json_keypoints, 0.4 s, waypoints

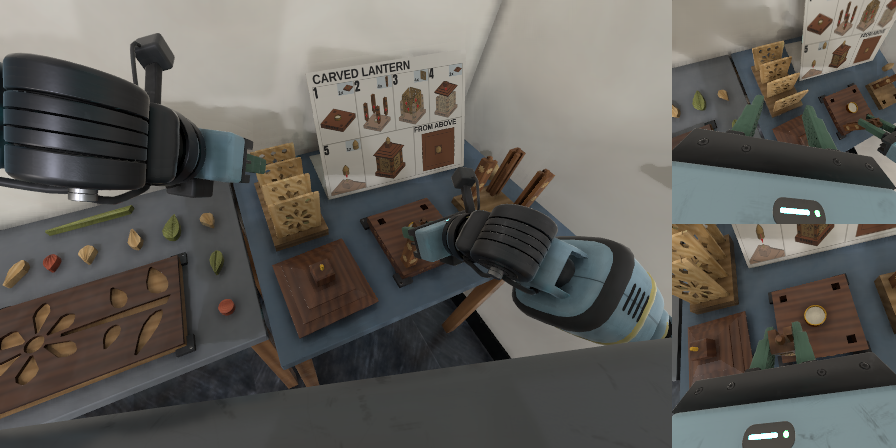R 462 -197 127, 66 19 -73, 27 -96 0, 24. L 489 91 295, 68 -21 -70, -31 -95 -1, 55. Base. Head -7 52. Camera 168 -9 549, 61 -7 -79, -12 -99 0
{"right": {"points": [383.0, -219.3, 214.0, 456.6, -176.0, 126.9, 468.2, -218.0, 126.8]}, "left": {"points": [407.5, 117.1, 379.7, 477.1, 55.5, 294.9, 500.5, 127.1, 295.6]}, "base": [0.0, 0.0, 0.000], "head": [-0.122, 0.908]}

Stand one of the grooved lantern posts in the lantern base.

{"right": {"points": [383.0, -219.2, 214.0, 453.9, -166.3, 127.0, 470.9, -227.6, 126.8]}, "left": {"points": [407.2, 117.1, 380.3, 476.8, 55.5, 295.6, 500.2, 127.1, 296.3]}}
